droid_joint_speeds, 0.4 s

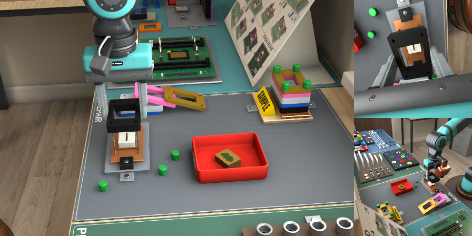R joints -31 -4 118 0 66 -83, 513 267 83, 0 0 -100, -91 -41 0, 57. Camera 851 -328 506, -31 78 -55, 94 35 -3

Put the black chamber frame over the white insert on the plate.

[0.00, 0.05, 0.10, 0.00, -0.15, 0.00, 0.57]
